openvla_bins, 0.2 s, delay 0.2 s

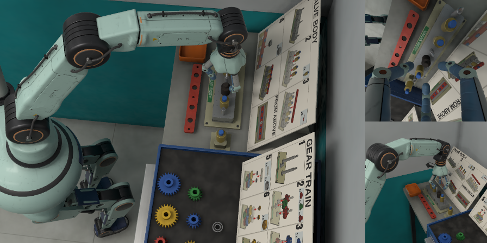R 126 -127 1498, 4 41 91, 99 9 -8, 57, tips 0 -37 146, 31 18 147, -31 18 146. Base. Camera 1458, -4 -41 -91

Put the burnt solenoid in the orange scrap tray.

128 131 134 128 128 128 87 128 130 128 126 126 128 130 127 128 128 128 128
